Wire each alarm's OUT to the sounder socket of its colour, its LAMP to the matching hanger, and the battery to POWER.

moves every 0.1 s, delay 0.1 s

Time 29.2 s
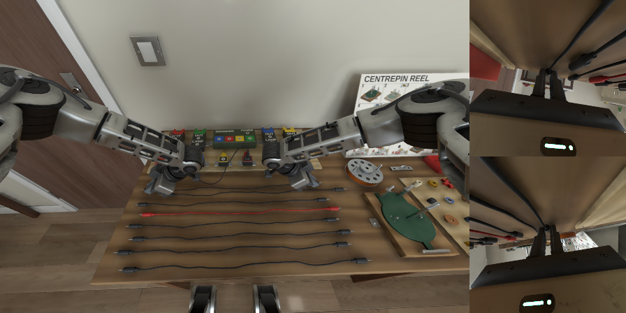C547 R569616324577564501498501600010e578535302 L428616319423564498503500400010e420530303 E500547

R493485500504504509500 L508486501504496491500
R490481500506506515500 L512482501507493485500
R487479501507508521500e528479487 L516480501509492480500
R484479502508509523500 L519480502510491478500
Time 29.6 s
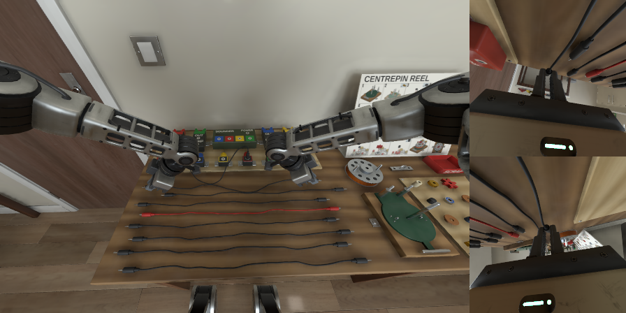C547 R566610325568574501504495600010e584530300 L431610319432574498509505401010e414525301 E500547

R482480503509510524500 L522482503510490477500e472485482
R482483505509510524500 L524484504510490476500e475489482
R482485507509510524500 L525485506511490476500
R480486509509510524500 L525487507511490477500
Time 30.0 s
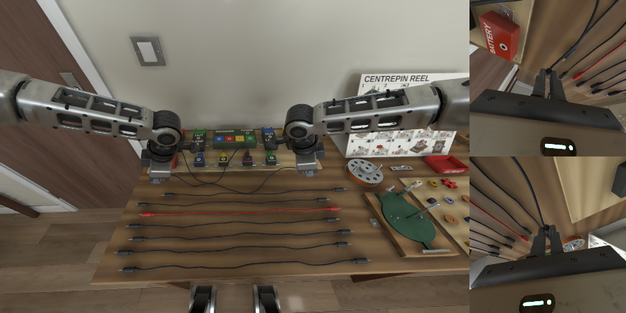C547 R560602326543590504519487597010e597524292 L438603320457590502523513404010e402519293 E500547

R480488513509510524500 L525489509510490477500
R480490515509509524500 L526491511510491477500
R481492519509509524500 L525492513510491477500
R482493522509510524500 L524493514511491476500
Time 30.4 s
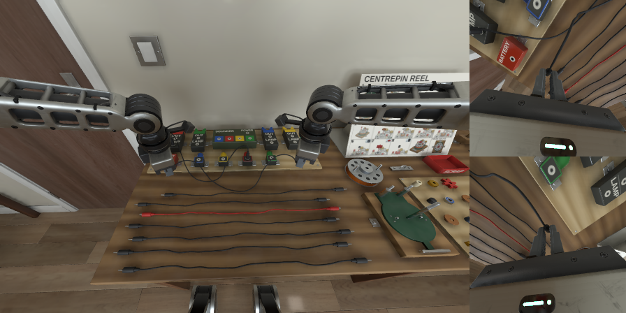C547 R551597330510599513538484591010e606526285 L449598324489599513542516411010e393520286 E500547

R482495526509510524500 L523495517511490476500
R483496530509510524500e507510492 L521496519511490477500e489511489
R485497535509510524500e505510496 L518497522511490477500
R486498540510509523500 L515498523511491477500
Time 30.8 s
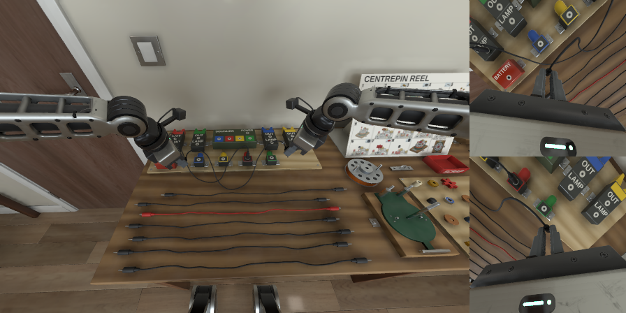C547 R543594340479594527556489582010e611530281 L460595330520594528560512421010e387525281 E500547

R489499542509508520500 L511499524509492480500
R493500541506506514500 L507500524506495486500
R496501535503503507500 L505500520503497493500
R497501526 L502500515501499497500
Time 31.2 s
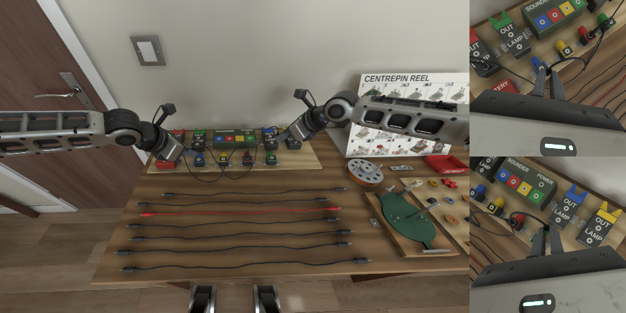C547 R538593359455578543568499573010e609536282 L466594341543578545572501430010e384531278 E500547

R498500515 L501500509
R500500506500500500500 L500500503501500500500
hold
hold
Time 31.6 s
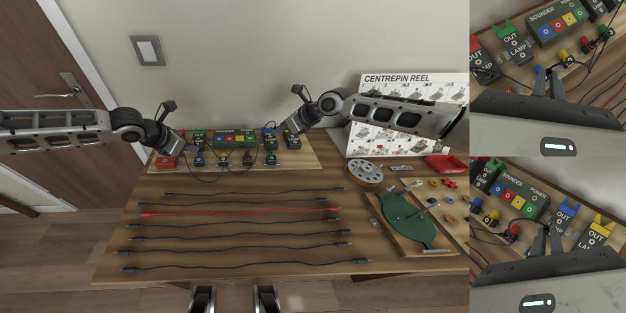C547 R538593367454577544569500572010e605537286 L466594345545576547572500431010e386532279 E500547

hold
hold
hold
hold
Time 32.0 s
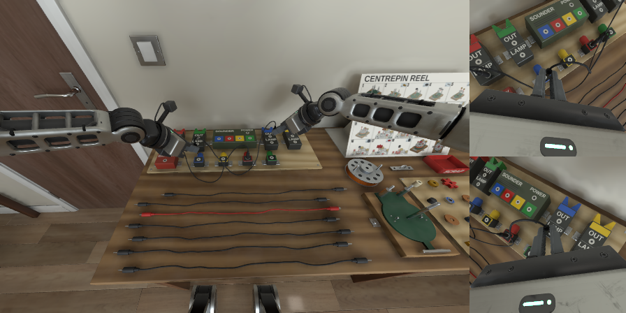C547 R538593367454577544569500572010e605538286 L466594345545576547572500431010e386532279 E500547

hold
R500504500 L499504500
R500509501 L499509500499500500500
R500514501500500501500 L499514500
R500515500 L500515500
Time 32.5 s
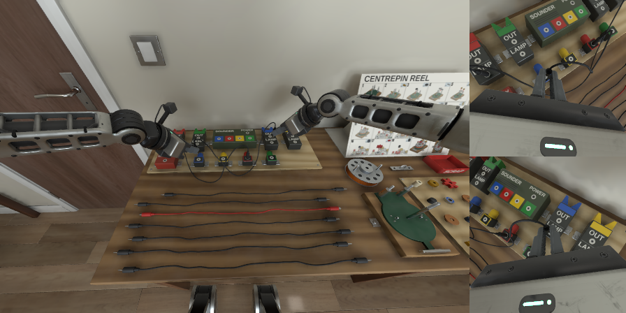C547 R538595367454577544569500572010e605538286 L466596345545577546572500431010e386532280 E500547

R501513499 L500513500
R500509500e498500502 L500509500
R500508500 L500508500500500501500e503501503
R500507500500500499500 L500507500e502498503
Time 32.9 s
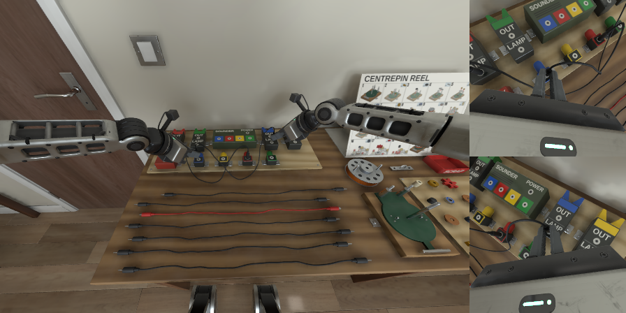C547 R538600367453576544569501572010e605540286 L466601345545577546572500431010e386535280 E500547

R501508499 L500508500499500501500e501500502
R501512499498500498500 L499510500e502504502
R500513500497499498500 L499512500498500502500
R501515499497500497500 L499515499497500503500
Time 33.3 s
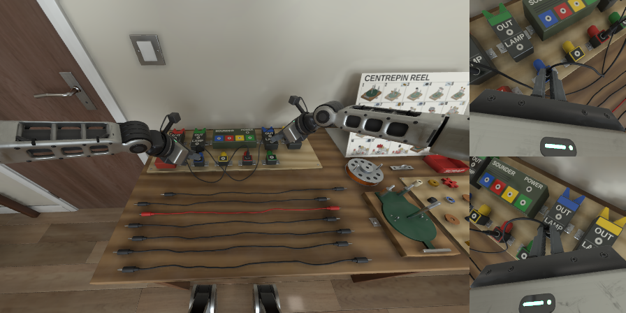C547 R538602367454577544569500572010e604541287 L466604345544577546572500431010e387535281 E500547

R501518499497500497500 L499516499496499503500
R501519499497500497500 L499516499496499503500
R501517499496500497500 L498517499
R501518499 L498518499
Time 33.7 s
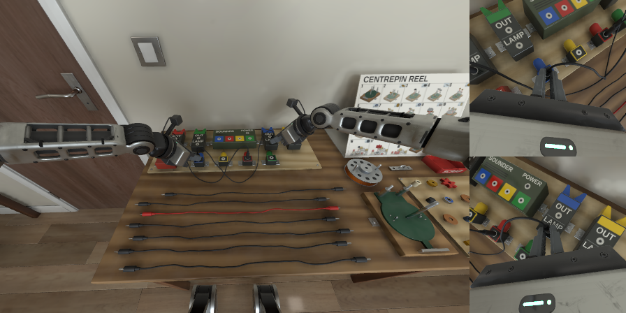C547 R538604368455578544569499573010e603542288 L466605346543578546572501431010e388536283 E500547

hold
R501518499496500498500
R501514499497500499500 L499514499497500501500
R501509499499500500500 L499509500498500500500
R500505499499500500500 L499505500499500500500
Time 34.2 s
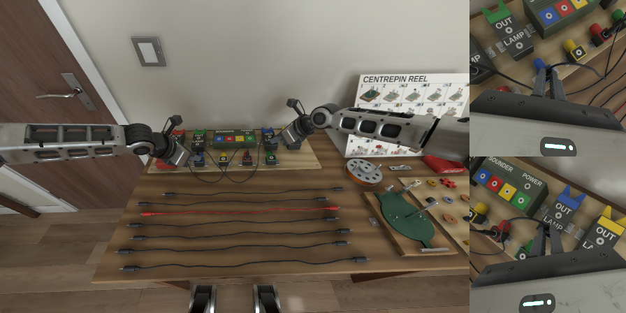C547 R538604368455578544569500573010e603542288 L466605347543578546572501431010e388536283 E500547

R500502500499500501500 L499502500500500500500
R500501500 L500501500
R500501500500500500500
hold
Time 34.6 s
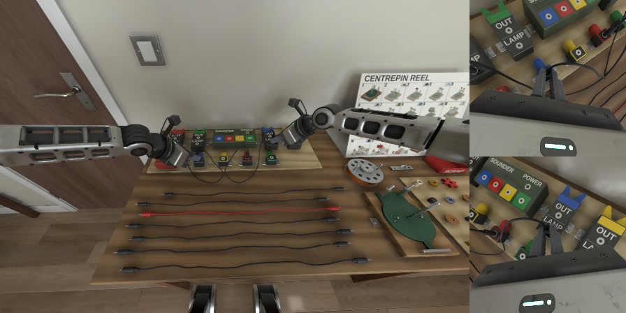C547 R538604367453577544569501573010e604542286 L466605345544577546572500431010e387536281 E500547

hold
hold
hold
R500501500500500500510 L500501500499500500510
R500501500500500500508 L500501500499500500508
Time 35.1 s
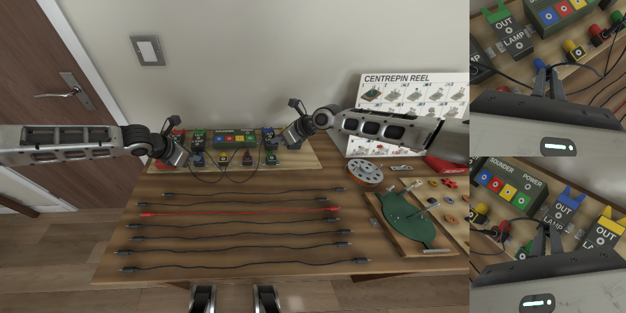C547 R538604367453577544569500573010e604542286 L466605345544577546572500431013e387536281 E500547

L500500501500500500500
hold
R502495498 L498495498
R505486495 L495488494
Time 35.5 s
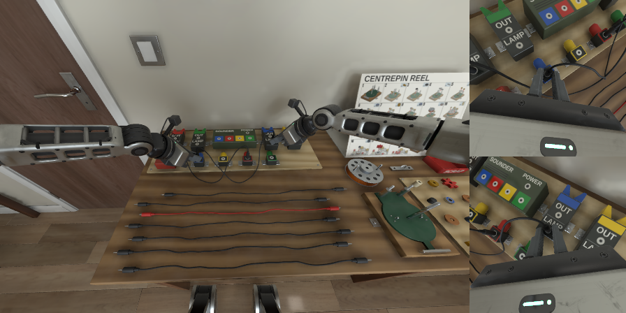C547 R538604367453577544569500573018e604542286 L466605345544577546572500431018e387536281 E500547

R509475491499499497500 L492478491499501503500
R513467488497497492500 L491469489497503507500
R515464485494494486500 L490467488494506514500
R516466483492491480500e497470505 L491470486491509520500e510469509
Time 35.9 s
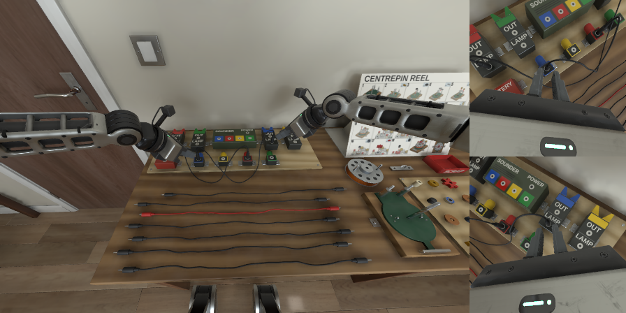C547 R542593363458581541567497575018e608537284 L462595341539581543570503429018e384531278 E500547

R517470481491490476500e492467507 L492474485490511524500
R520474479491490475500 L491477485489511525500
R522479476490489474500 L491481484489511525500
R524484474490489474500 L493485483489511525500
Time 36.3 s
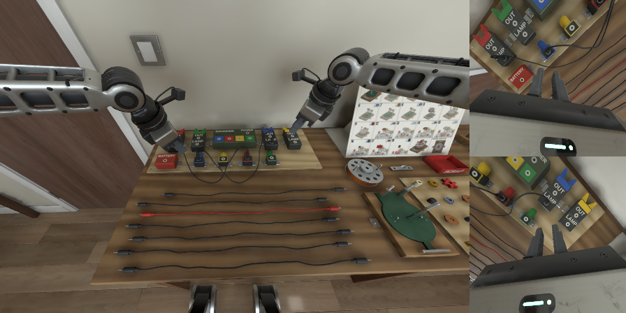C547 R550580354484595525553487584018e606525285 L459584335514596525555514418018e390519282 E500547

R525491471490490474500 L493491483489511525500
R527498469490490474500 L493497482490511525500
R528506467490489475500 L493504481490510525500e532486518
R529512466490489475500e498493500 L494510480490510524500e535490519
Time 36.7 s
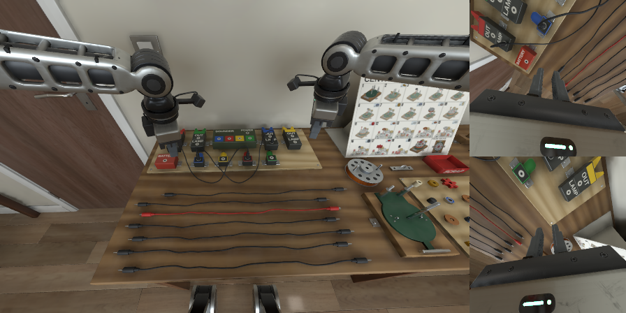C547 R561578342518598511533484593018e603518286 L455581327481598511535517408018e401511290 E500547

R530519466491490475500 L495516481489510524500
R528526467491490475500 L495522482489511525500
R527533469490490475500 L495528483489511525500
R524537473490490475500 L495532485490511524500
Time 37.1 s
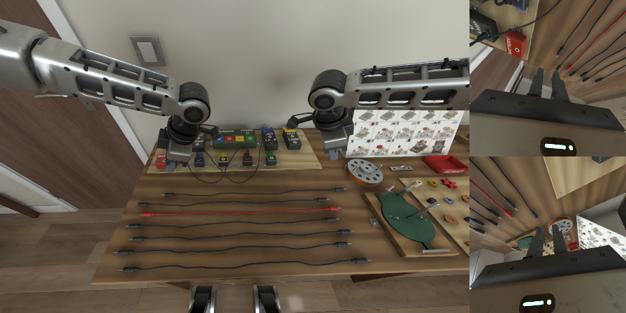C547 R573587327551586503513489599018e603517286 L453589319448585502514512402018e417510299 E500547

R519537478492491477500 L495533488491510522500
R514534485493492480500e478518518 L497532491492508518500
R509530490495494487500 L498528495495505512500
R504524495498498494500 L499523498498503506500e518518504
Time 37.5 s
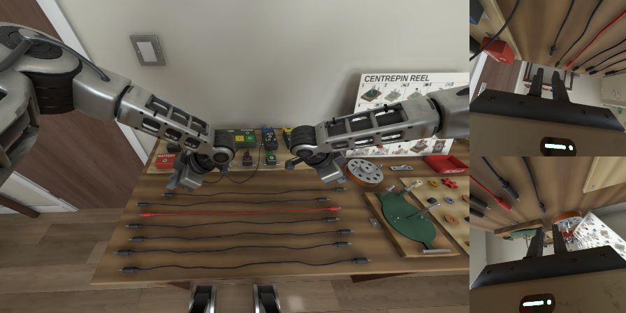C547 R581601319575566502498499600018e596524293 L451602315425566501499501400018e434520305 E500547

R502516498 L500515499
hold
L500502500
L500500500
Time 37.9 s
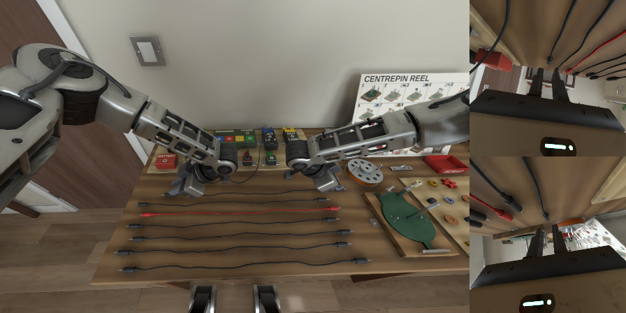C547 R582608318577564502497500600018e593529295 L451607314423564502498500400018e439526306 E500547

hold
R502503500 L498503500500498500500
R506509500 L493509500500495500500
R509514501 L490514500500494499500
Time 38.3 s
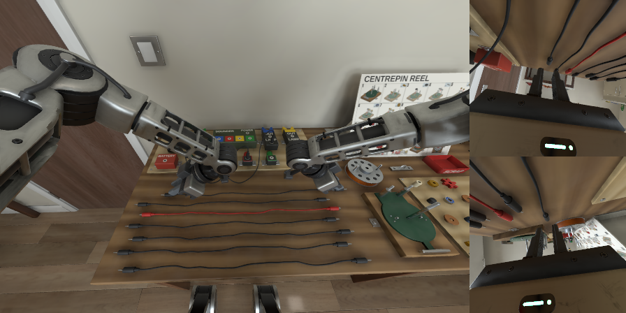C547 R582608318577564502497500600018e593529295 L451608314423564500500500400018e438526306 E500547

R510516501 L490515500
R509514500 L491513499
R507510500 L493510499
R505506500 L495507499
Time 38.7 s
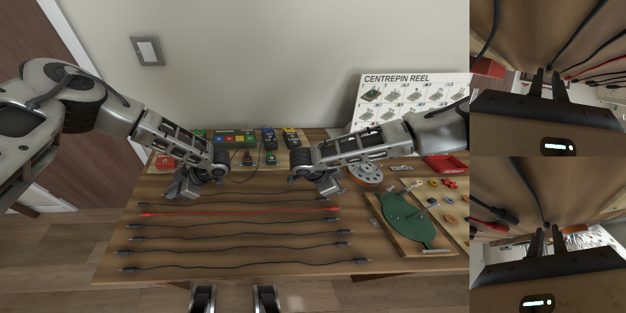C547 R586614318577564502497500600018e594532295 L447614314424565497504500400018e436530306 E500547

hold
hold
hold
R500500500500501500482 L500500501500500500482
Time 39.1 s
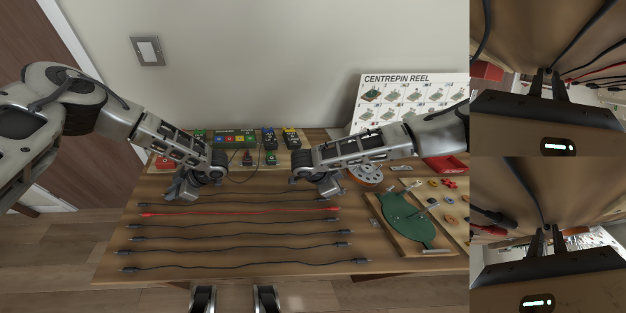C547 R587615318577564502497500600018e595533294 L446615314424565497504500400018e435531306 E500547

hold
L501500500
hold
R498497500500500502500 L501496500500500499500
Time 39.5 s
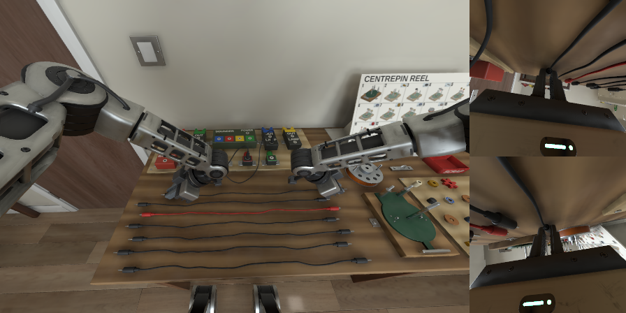C547 R587615318577564502498500600010e595533294 L446615314424565497504500400010e435531306 E500547

R496491500501501504500 L503489500501499497500
R494484501503503509500 L508481501504496492500
R491478501506506515500 L513475501507493485500
R488475502508509520500 L517471502509492480500e472471491
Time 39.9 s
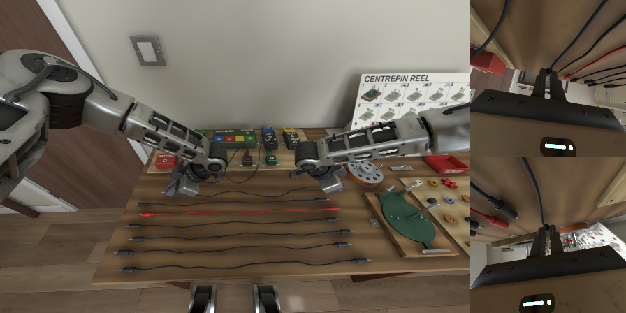C547 R585611318570571502501497600010e598530292 L448610314430571497508504400010e432527306 E500547

R486475503509510523500 L521471503510491478500e469471488
R486478505509510524500 L524474505511490477500
R485480507509510524500 L526477507511490476500
R484482510509510524500 L528480509510490476500
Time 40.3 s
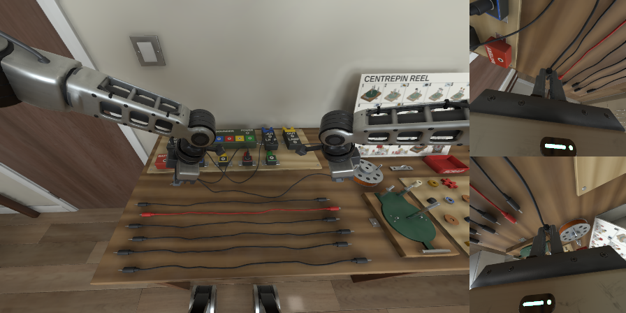C547 R579600320543590504519487597010e609524281 L457598316457590502524514404010e420516301 E500547

R484484513509510524500e518499476 L529482510510490477500
R484488515509509524500e515499478 L529485512511490477500
R484490519509509524500 L529487514511491476500
R484491523509510525500 L528489516511491476500
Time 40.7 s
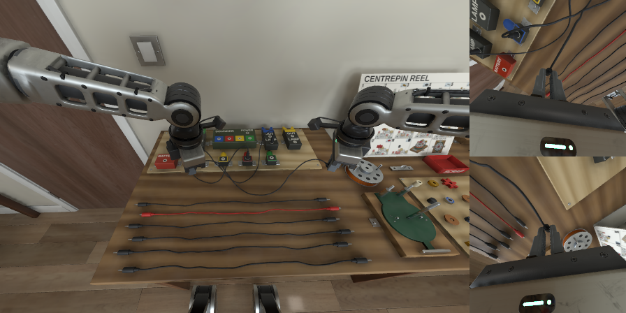C547 R572594326510599514538483591010e617523271 L470590320489599513543516411010e410514297 E500547

R485492527509510525500 L527491519511490476500e486506493
R486494531509510524500 L526494521510490476500
R487496536509510524500 L524495523510491477500
R488497541509510524500 L520497526511491477500
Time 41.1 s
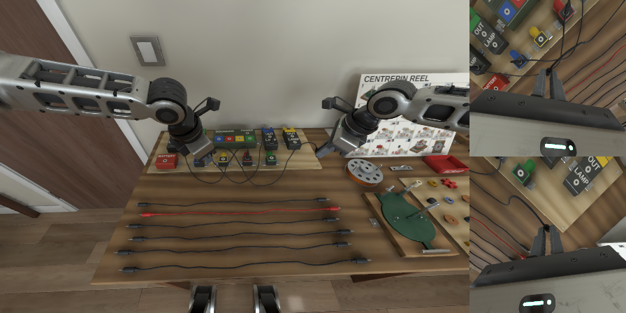C547 R566591338478594527556489582010e620526266 L481587329520594528560511421010e403517294 E500547

R489498546510510524500 L518498528511490476500
R491499547508508520500 L513499528509492480500
R494500545505505513500 L508500526507495487500
R496500537503502507500e486505521 L504500522504497494500
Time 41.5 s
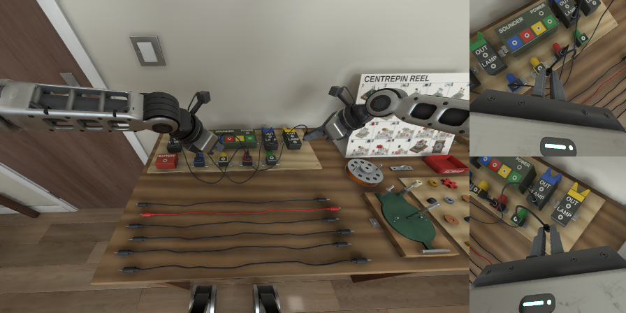C547 R562590357455579542568499573010e619532269 L488586340543579544571501430010e399526292 E500547

R497500526 L501500516
R499500516 L500500509
L500500503500500500500
hold
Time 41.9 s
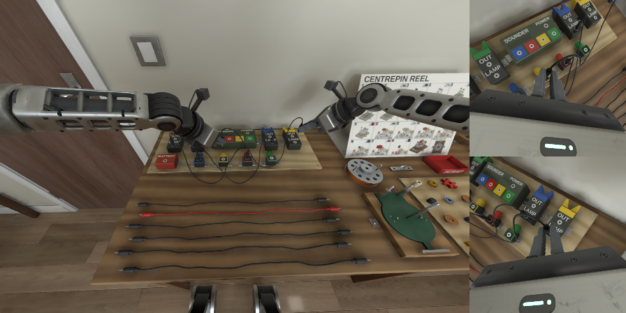C547 R562590367453576544569500573010e613534277 L489586346544577547572500431010e400528293 E500547

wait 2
R499500500
L500502500
R500505501 L500508499
R502510501 L499516499e499506500
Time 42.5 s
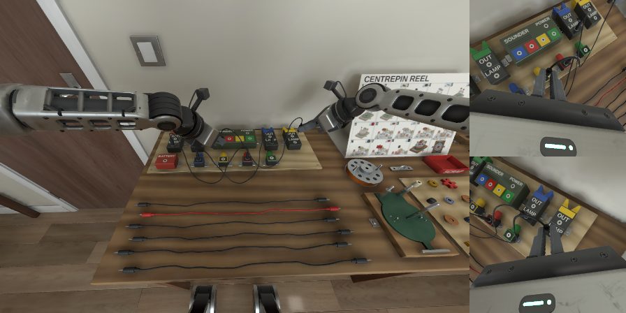C547 R561590367453576544569500573010e613534277 L489586346544576547573500431010e400528293 E500547

R501516500 L499523500e502510502
R501517500e499504500 L499527500e502513502
R500517500e498506502 L500525500500500499500
R500513500 L500520500
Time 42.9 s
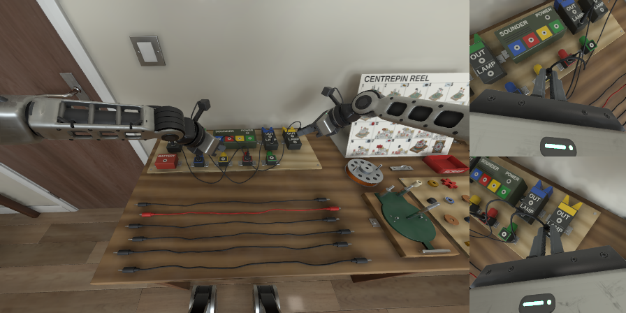C547 R562596367453576544569500573010e613536278 L489595346544577547572500431010e400532293 E500547

R500509500 L500514500
R500506500 L500509500
R500507500 L500508500
R500507500 L500508500500500501500
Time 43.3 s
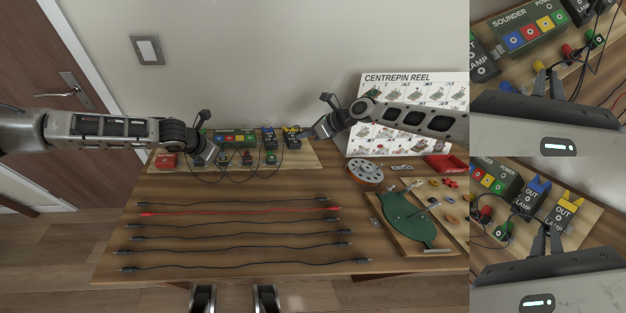C547 R562600368453576544569500573010e612537279 L489601346545576547572499431010e401536293 E500547

R500508500 L500508499499500501500
R500510500499500499500 L499510500498500501500
R501513500498500498500 L499514499497501502500
R501515499497500497500 L499515499497500503500
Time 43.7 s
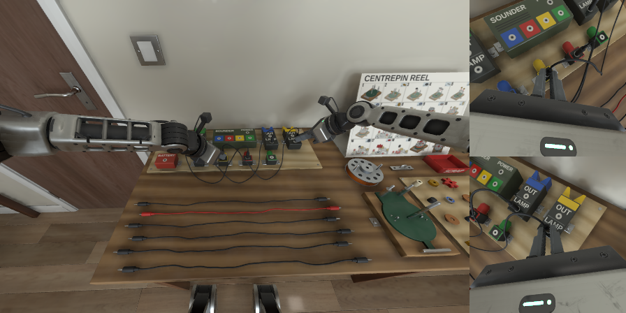C547 R562602368453576544569500573010e612539279 L489604346545577546572500431010e402537294 E500547

R501517499497500497500 L499518499496500503500
R501516499497500497500 L499519499496500503500
R501517499496500497500 L498518499496500503500
R501518499 L498519499
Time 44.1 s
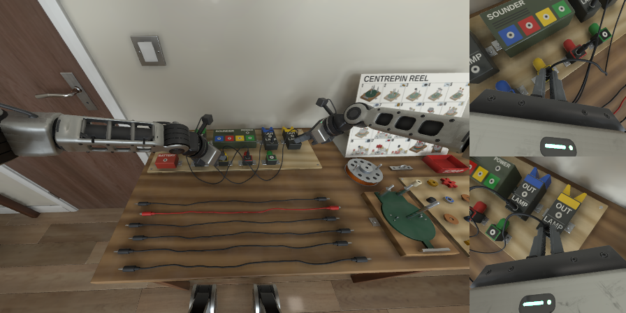C547 R562604369454577544569499573010e611539281 L489605347544577546572500431010e403538295 E500547

hold
L499518499
R501514499498500499500 L499514499497499502500
R501509499499500500500 L499510499498499501500
R500505500499500501500 L499506499499500500500
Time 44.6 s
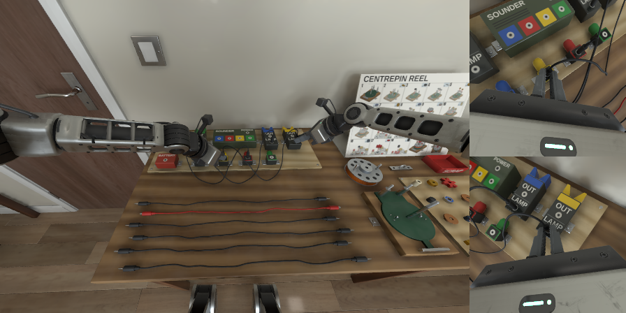C547 R562604369454577544569499572010e611540281 L489605347544577546572500431010e403538295 E500547

R500502500499500501500 L500502500500500500500e500497500
R500501500500500500500
hold
hold
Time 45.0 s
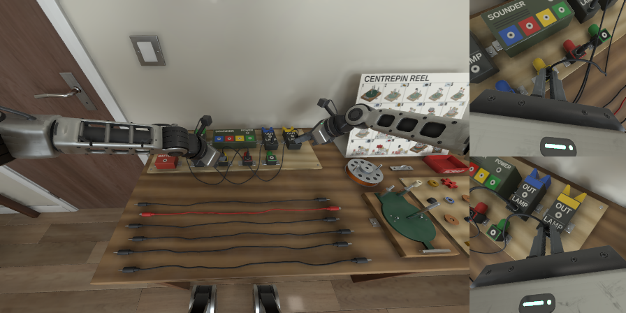C547 R562604368453576544569500572010e611540279 L489606346545576547572500431010e402538294 E500547

L500500500500500500500
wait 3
R500501500500500500510 L500500500500500500510
R500501500500500500508 L500500500500500500508
hold
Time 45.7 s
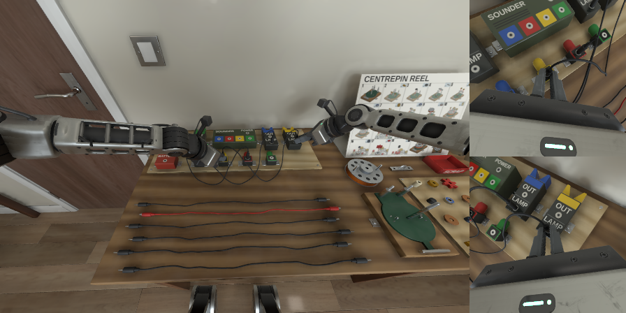C547 R562604367453576545569500572016e612540279 L489606346545576547572500431020e402539294 E500547

hold
R500499500
R503493497 L497494497
R506484493 L493485493499500500500
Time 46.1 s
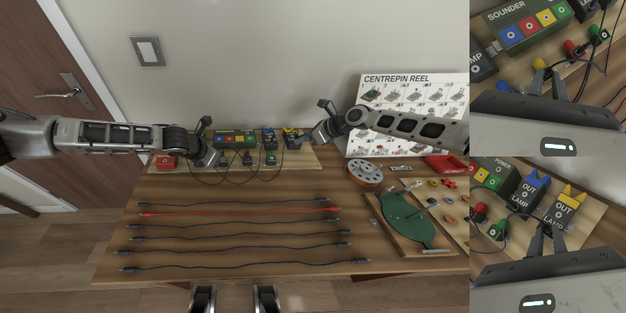C547 R562604367453576544569500573018e612540279 L489606346545576547572500431018e402538294 E500547

R509472489498498496500 L489473489498502504500
R509465487496496491500 L486465487496504509500
R508464484494493484500 L484464486493506516500
R507468481492491478500 L482468485490508522500
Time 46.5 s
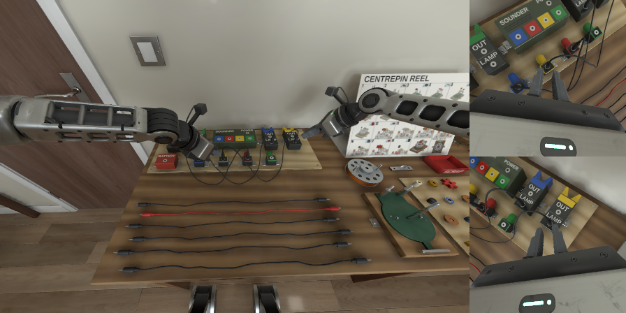C547 R565592362458582540566497575018e615534275 L483593341539582542570503428018e398530291 E500547

R506472479490490475500e491469509 L479471483488510524500
R504475476490490474500e489471510 L475474482488511525500
R502480472490489474500e488476510 L472480481488511525500
R500486468490489474500e488480509 L470485479488510525500
